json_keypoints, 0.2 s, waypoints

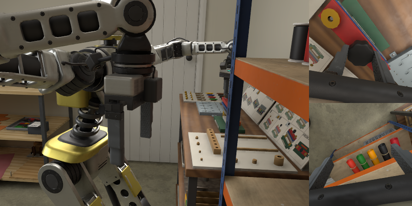R 291 -391 220, 0 0 -100, 0 100 0, 110. L 402 444 150, 0 0 -100, -79 61 0, 44. Base. Camera 464 -788 399, -31 92 -24, 94 33 2
{"right": {"points": [291.4, -391.4, 340.5, 291.4, -456.4, 220.5, 291.4, -326.4, 220.5]}, "left": {"points": [401.8, 444.3, 270.4, 376.4, 463.8, 150.4, 427.0, 424.5, 150.5]}, "base": [0.0, 0.0, 0.000]}

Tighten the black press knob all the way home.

{"right": {"points": [291.3, -391.5, 340.5, 291.3, -456.5, 220.5, 291.3, -326.5, 220.5]}, "left": {"points": [401.6, 443.7, 270.5, 384.0, 464.2, 150.5, 419.2, 422.8, 150.5]}, "base": [-0.1, 0.0, 0.000]}
